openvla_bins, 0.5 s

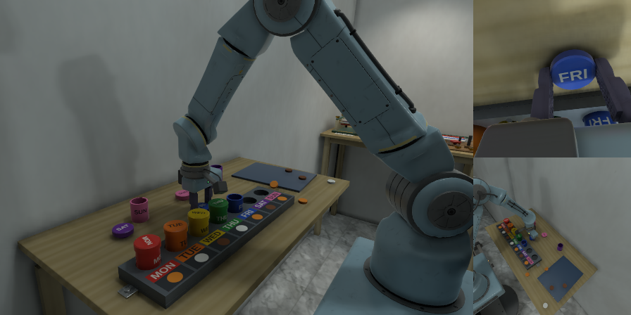R -100 125 716, -3 96 28, 57 -22 80, 41. Base. Camera 343, 3 -96 -28

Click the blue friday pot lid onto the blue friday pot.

150 86 109 128 128 128 112 128 128 128
